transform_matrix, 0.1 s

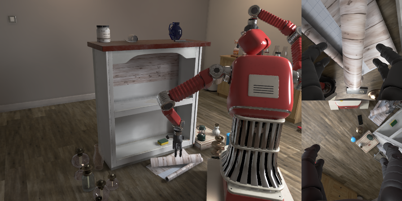R 470 28 917, 0 0 -100, 0 100 0, 126, tips 18 -74 147, 18 74 147, -18 74 147, -18 -74 147. L 275 473 123, 0 0 -100, 96 27 0, 101, tips 18 58 147, 18 -59 147, -18 -59 146, -18 58 147. Camera -1359 294 1082, 92 22 -32, 24 -97 1
right matrix: -1.000 0.001 -0.002 0.470 0.001 1.000 0.000 0.028 0.002 0.000 -1.000 0.917; gripper: 0.126; thumb: 0.018 -0.074 0.147; index: 0.018 0.074 0.147; middle: -0.018 0.074 0.147; ring: -0.018 -0.074 0.147
left matrix: -0.271 0.963 -0.002 0.275 0.963 0.271 0.001 0.473 0.001 -0.002 -1.000 0.123; gripper: 0.101; thumb: 0.018 0.058 0.147; index: 0.018 -0.059 0.147; middle: -0.018 -0.059 0.146; ring: -0.018 0.058 0.147

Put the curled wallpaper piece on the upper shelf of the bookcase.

left matrix: -0.279 0.960 -0.003 0.276 0.960 0.279 0.000 0.475 0.001 -0.002 -1.000 0.098; index: 0.018 -0.058 0.147; middle: -0.018 -0.058 0.146
